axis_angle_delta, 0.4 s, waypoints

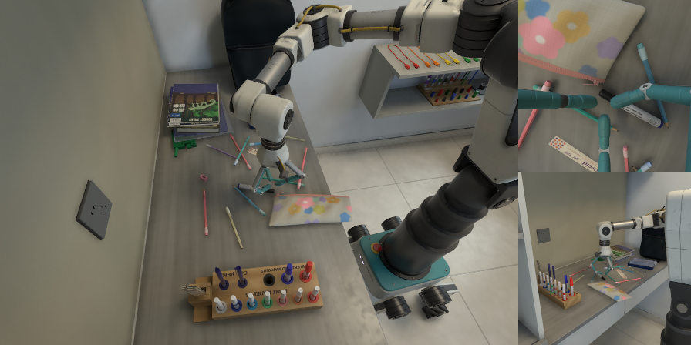R 497 -196 21, 0 0 -100, 90 -43 1, 19, tips 0 -17 166, 13 7 165, -14 8 165. Base. Camera 621 250 697, -12 -60 -79, -97 23 -3

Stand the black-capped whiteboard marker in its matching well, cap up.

position: 0.0 0.1 -0.3; rotation: 0.11 0.07 -0.99 0.4; gripper: 2.6; thumb: 0.0 -0.3 0.2; index: 0.4 0.3 0.2; middle: -0.4 0.2 0.2
base: 0.0 0.0 0.0
